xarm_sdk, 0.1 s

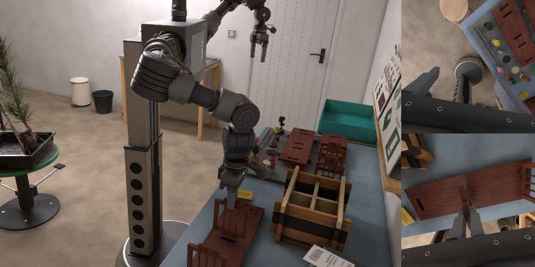R 388 -550 161, 0 0 -100, -18 -98 0, 9. L 359 360 424, 0 0 -100, 50 -87 0, 110. Base. Camera 466 -1358 732, -20 89 -40, 97 24 4
right.set_servo_cartesian([388.3, -550.3, 160.8, 179.7, 0.0, -10.6])
right.set_gripper_position(73)
left.set_servo_cartesian([359.5, 360.1, 423.6, 179.9, 0.0, 29.9])
left.set_gripper_position(850)
base.move(0.0, 0.0, 0.0)

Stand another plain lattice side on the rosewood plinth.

right.set_servo_cartesian([386.4, -549.4, 145.7, 179.8, -0.1, -10.6])
right.set_gripper_position(4)
left.set_servo_cartesian([359.7, 360.6, 423.6, 179.9, 0.0, 29.9])
